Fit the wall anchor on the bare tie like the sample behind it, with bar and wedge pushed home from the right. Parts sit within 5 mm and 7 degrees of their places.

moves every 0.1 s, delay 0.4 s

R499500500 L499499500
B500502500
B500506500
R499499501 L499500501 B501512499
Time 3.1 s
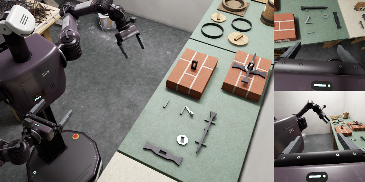C550 R425707408539508592592504460110e335750352 L499737516544574449432490428110e407719579

B502518499
B502524499
B502529498
B502534498
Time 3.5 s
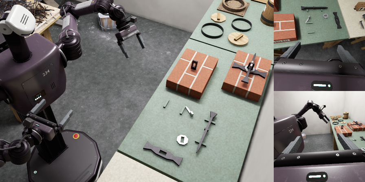C550 R426708409539507592592504460110e337750354 L500737517544574449432490428110e409719581

B502539498
B503544497
B504548497
B504551497
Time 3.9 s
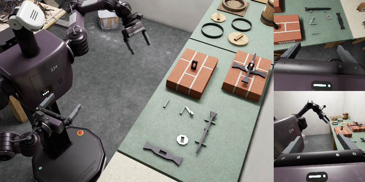C550 R435707418540508591591504460110e345750363 L509737526543574448431490428110e418719590

B504555497
B504558496
B504561496
B504563496
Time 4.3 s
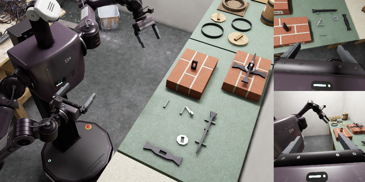C550 R449708433541508591591504459110e359750378 L525737540543574448431490429110e434719605

B504565496
B505566496
B505566496
B505566496
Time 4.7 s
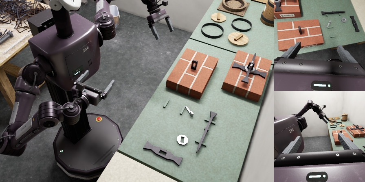C550 R467707451542508591591504458110e376750398 L544737558542574447430490429110e454719623

B504566496
B504565496
B505563496
B505561497
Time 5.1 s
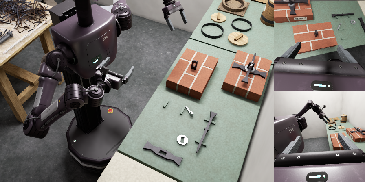C550 R488707471543508590590504457110e396750419 L566738577542574447429490430110e477719643

B504558497
B504555497
B504552497
B503548497
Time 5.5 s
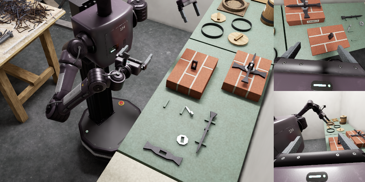C550 R508707491544508590590504456110e415750439 L587738595541574446428490431110e499719662

B503544497
B503539497
B502534498
B501529498
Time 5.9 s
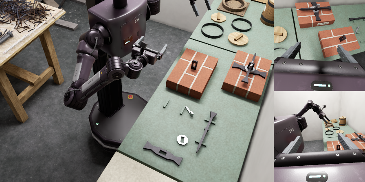C550 R524707506545508589589504455110e431750455 L605738609540574446428490432110e517719678

B501523499
B501518499
B501512499
B501506499
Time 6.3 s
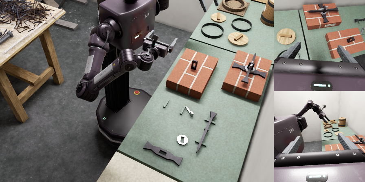C550 R535707516545508589589504454110e442750466 L616738619540574446427490432110e529719688

hold
hold
hold
hold
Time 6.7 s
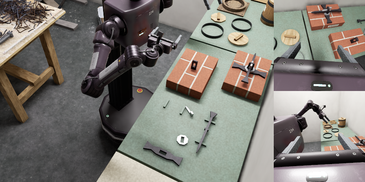C550 R539707520546508589589504454110e446750470 L621738623540574446427490433110e533719692

hold
hold
hold
hold
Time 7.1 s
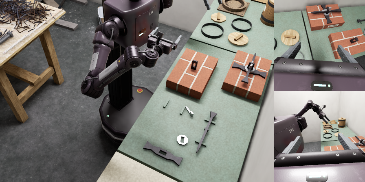C550 R539707520546508589589504454110e446750470 L620737622540574446427490433110e533719692

R498504495499502500460
R499510489497505501460
R499518480495509503460
R500526470493513505462
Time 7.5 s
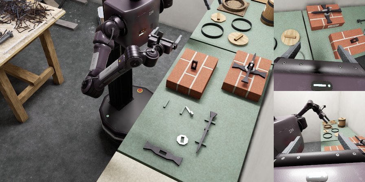C550 R539707520546508589589504454110e446750470 L621737622540574446427490433110e533719692

R500535460491517507500
R499540454489519508500
R499542452489520509500
R499543451490521510500e476487509
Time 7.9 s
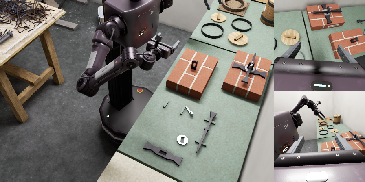C550 R539715511556516581582504442077e437747471 L621737622540574446427490433110e533719692

R499543450491521511500
R498543450492521512500
R497543450493521513500
R497542450494521513500
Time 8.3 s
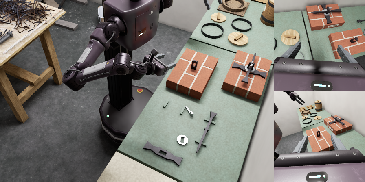C550 R539734490574536557560503420068e423740476 L620737622540574446427490433110e534719692

R496542450495521513500
R496542450496521514500
R495542450497521514500
R495541451498521514500
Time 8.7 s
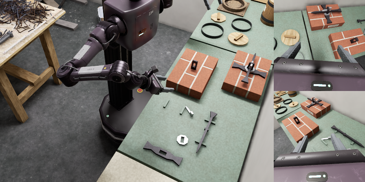C550 R538753467579555528531503405068e418736477 L620737622540574446427490433110e534719692

R495542452500521514500
R495541452500521514500
R495541453501521514500
R495540455502520513500
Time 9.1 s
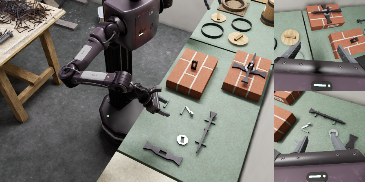C550 R536772444569572501500502400068e423738475 L620737622540574446427490433110e534719692

R495535461503518512500
R496528468503515510500
R498519479502511506500
R500510488501507504500
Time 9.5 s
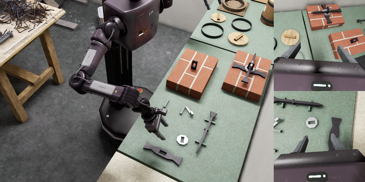C550 R534791423551585484469501405068e436745470 L620737622540574446427490433110e533719692

R500504495
hold
hold
hold
